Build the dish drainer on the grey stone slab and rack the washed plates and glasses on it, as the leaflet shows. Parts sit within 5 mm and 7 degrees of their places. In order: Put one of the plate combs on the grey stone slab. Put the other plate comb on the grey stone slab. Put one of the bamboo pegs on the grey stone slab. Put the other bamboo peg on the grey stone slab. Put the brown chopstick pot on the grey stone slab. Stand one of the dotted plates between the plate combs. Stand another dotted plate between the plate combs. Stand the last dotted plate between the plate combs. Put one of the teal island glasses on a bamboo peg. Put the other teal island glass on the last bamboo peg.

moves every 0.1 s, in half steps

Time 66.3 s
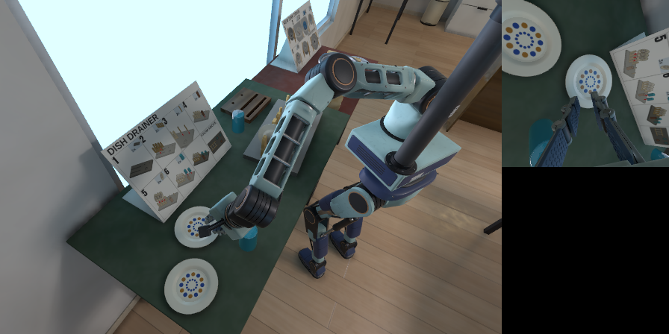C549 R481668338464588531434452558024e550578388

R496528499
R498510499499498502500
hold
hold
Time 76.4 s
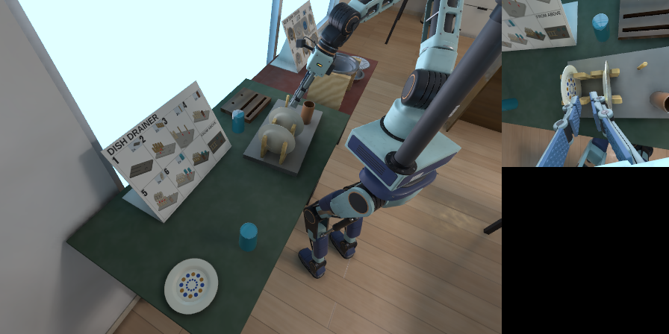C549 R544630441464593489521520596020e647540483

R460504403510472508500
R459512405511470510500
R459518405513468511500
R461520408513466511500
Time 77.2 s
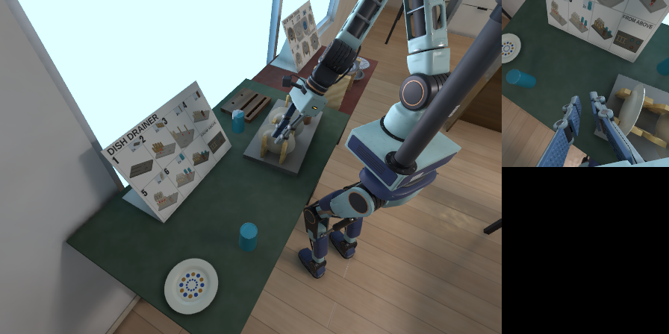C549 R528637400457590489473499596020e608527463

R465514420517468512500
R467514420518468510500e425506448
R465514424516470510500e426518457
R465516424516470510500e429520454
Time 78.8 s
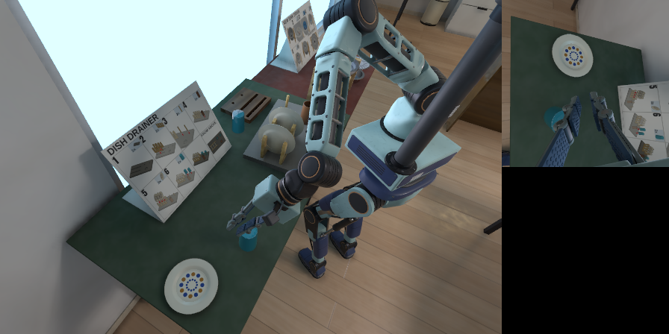C549 R498652330442581495421445526020e557552405

R464546415519476507500
R467560431517480506500
R474568446514482507500
R484566467509486505500
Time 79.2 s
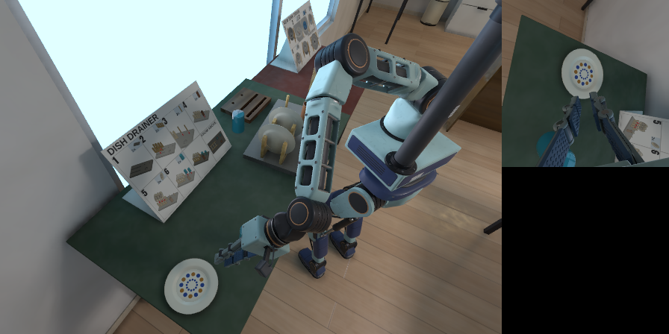C549 R491666311439579498421439501020e554568388

R492550487505492504500
R497526497
R500508500500498500500
hold
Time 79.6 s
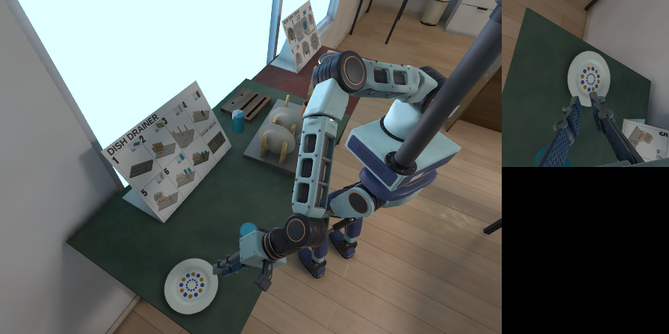C549 R490672309438578498422438497020e553573385

hold
R502518488
R504534476
R499542478499500502500
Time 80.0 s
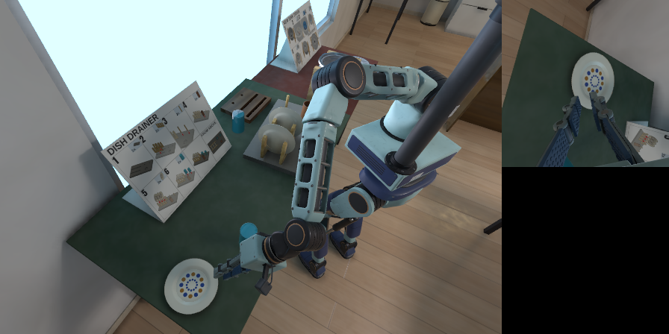C549 R490676307438579498421438496020e553576383

R493542489
R492538497
R492534497
R494526498
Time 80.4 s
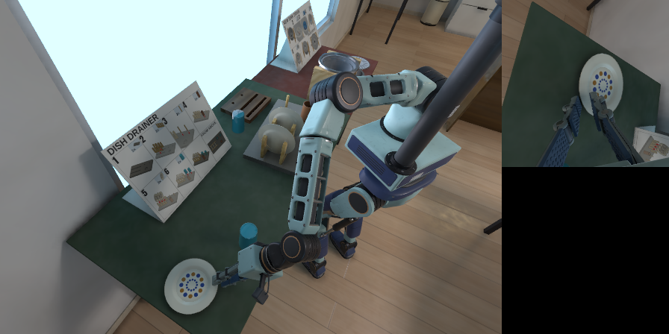C549 R489685305438578497422438497020e553582379

R492520499
R489512500
R485504501
R483500500
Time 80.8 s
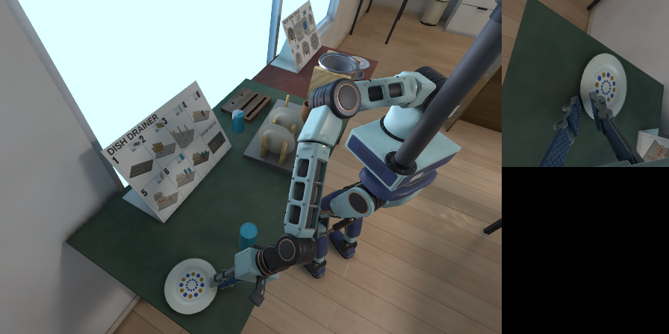C549 R486688305438578497422438497020e553585379

R485500499
R492500499
hold
hold
R500500500500500500480
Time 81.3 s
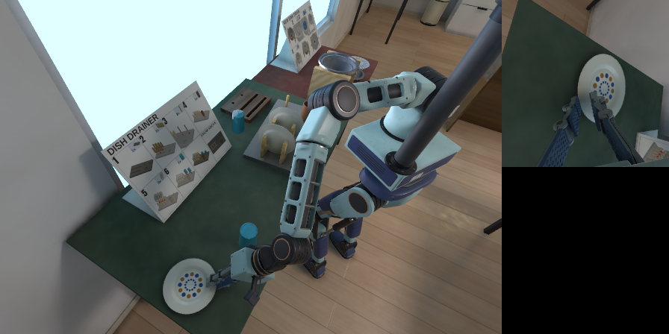C549 R485688305438578497422438497020e553586379

hold
hold
hold
hold
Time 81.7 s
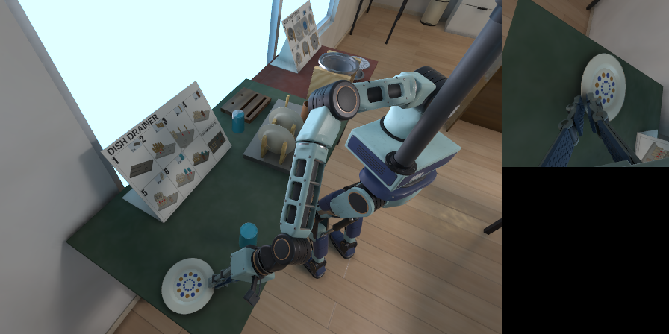C549 R484688305438578497422438497008e553586379

hold
R500498500
R496478501
R489458500
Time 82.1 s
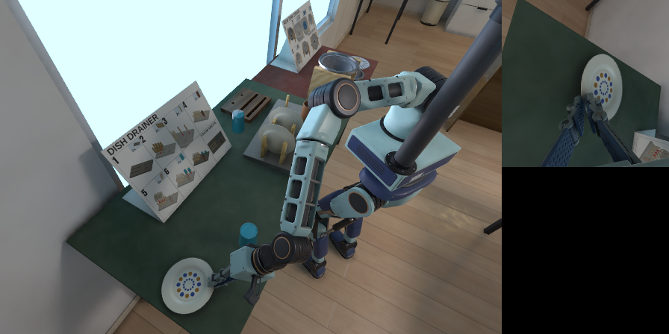C549 R484686305437578497422437497007e553585379

R485442499
R485440499
R485436499
R485436501
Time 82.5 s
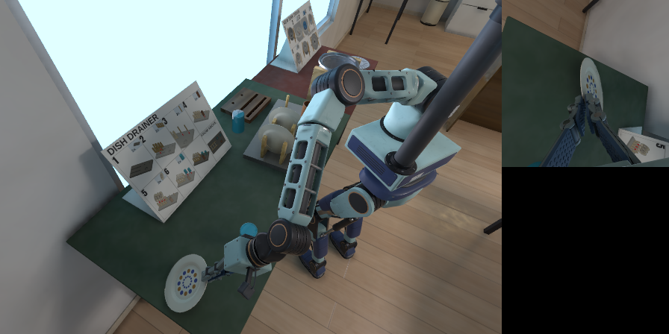C549 R481671305438578497422438497004e553578381

R487436502
R489434502497502501500
R498426512494508500500
R512420527490512499500
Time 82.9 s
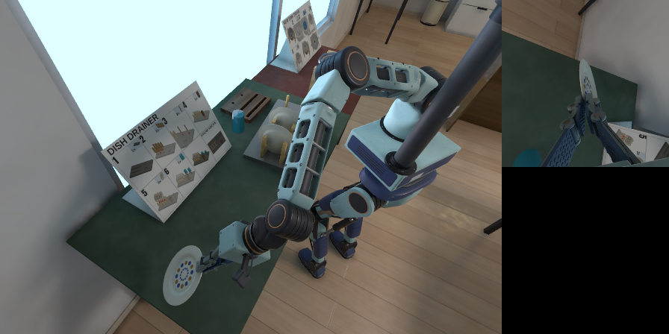C549 R479656307439579497421439502004e554570385

R523422548487516495500e504438561
R532428566485520495500
R538440579483524494500
R541450582483526494500
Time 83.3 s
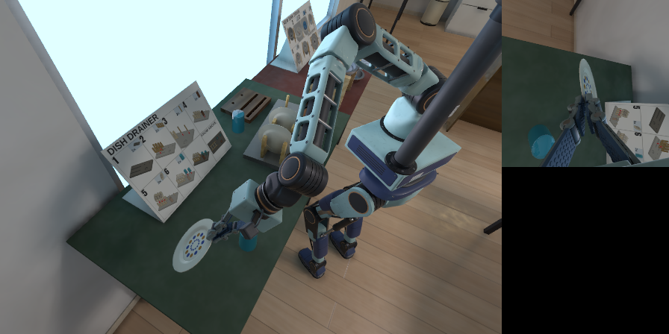C549 R486641322441581496421443522004e557555400

R541456587482526491500
R541462589480528491500
R541466589480530491500
R542468585482530491500
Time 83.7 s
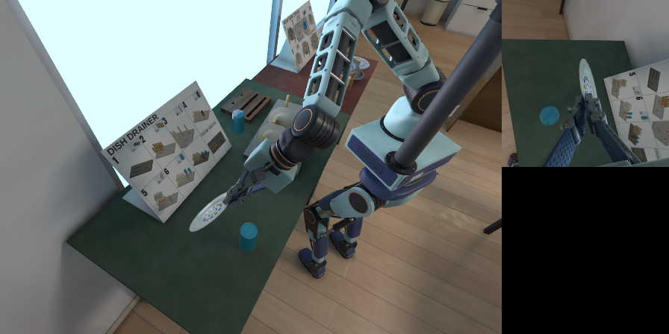C549 R494633339445583495424452543004e564541418

R539468582482530491500e546456567
R539468582482532491500e551460567
R538470579482532491500
R537470577482532491500
